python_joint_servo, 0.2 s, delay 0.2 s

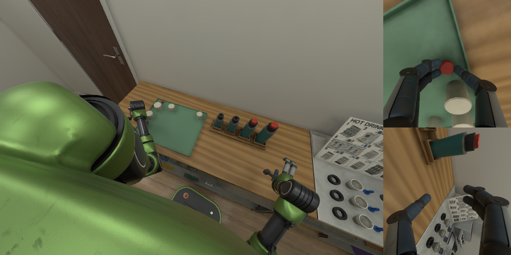R joints 6 -20 143 0 -100 0, 462 -257 192, 89 -8 -46, 46 -4 89, 62, tips 0 -40 146, 12 39 147, -12 39 147. L joints 50 10 95 -14 -69 -157, 382 622 31, -1 -3 -100, 30 95 -3, 23, tips 0 21 146, 12 -18 147, -12 -18 147. Torso joints 628. Base. Head 31 58. Camera 92 36 820, 46 27 -84, 51 -86 0
right.servo_j([0.098, -0.350, 2.488, 0.004, -1.740, -0.001])
right.gripper.move(0.062)
right.move_thumb(0.000, -0.040, 0.146)
right.move_index(0.012, 0.039, 0.147)
right.move_middle(-0.012, 0.039, 0.147)
left.servo_j([0.879, 0.169, 1.657, -0.251, -1.203, -2.741])
left.gripper.move(0.023)
left.move_thumb(0.000, 0.021, 0.146)
left.move_index(0.012, -0.018, 0.147)
left.move_middle(-0.012, -0.018, 0.147)
torso.move(0.628)
base.move(0.000, 0.000, 0.000)
head.move(0.533, 1.005)

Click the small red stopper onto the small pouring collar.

right.gripper.move(0.063)
right.move_index(0.012, 0.040, 0.147)
left.servo_j([0.861, 0.169, 1.713, -0.257, -1.262, -2.739])
left.gripper.move(0.006)
left.move_thumb(0.000, 0.012, 0.143)
left.move_index(0.012, -0.011, 0.145)
left.move_middle(-0.012, -0.015, 0.145)
head.move(0.531, 1.005)
